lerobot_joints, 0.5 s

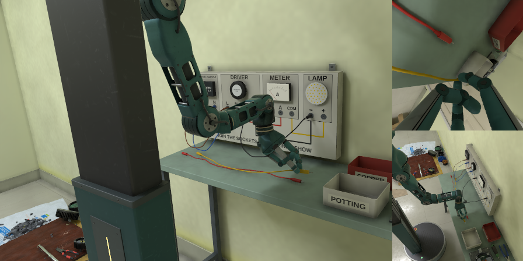R joints 12 11 86 -6 -96 76, 436 -192 915, 1 -71 -70, 2 -70 71, 17, tips 0 29 105, 9 5 154, -9 5 154. Torso joints 823. Base. Camera -543 -621 1357, 73 63 -26, 63 -77 -9
{"j1.pos": 12.2, "j2.pos": 10.9, "j3.pos": 86.2, "j4.pos": -5.5, "j5.pos": -96.0, "j6.pos": 76.0, "grip.pos": 11, "thumb_x.pos": 0.0, "thumb_y.pos": 28.9, "thumb_z.pos": 105.3, "index_x.pos": 9.2, "index_y.pos": 5.3, "index_z.pos": 154.0, "middle_x.pos": -9.4, "middle_y.pos": 5.4, "middle_z.pos": 154.1, "t1.pos": 823.5, "forward.pos": 0.0, "left.pos": 0.0, "turn_left.pos": 0.0}

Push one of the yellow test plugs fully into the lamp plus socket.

{"j1.pos": 23.8, "j2.pos": 10.2, "j3.pos": 97.6, "j4.pos": -6.5, "j5.pos": -107.1, "j6.pos": 44.1, "grip.pos": 13, "thumb_x.pos": 0.0, "thumb_y.pos": 29.0, "thumb_z.pos": 106.1, "index_x.pos": -10.8, "index_y.pos": -6.7, "index_z.pos": 140.0, "middle_x.pos": 10.5, "middle_y.pos": -6.5, "middle_z.pos": 140.2, "t1.pos": 823.5, "forward.pos": 0.3, "left.pos": 0.0, "turn_left.pos": 0.0}
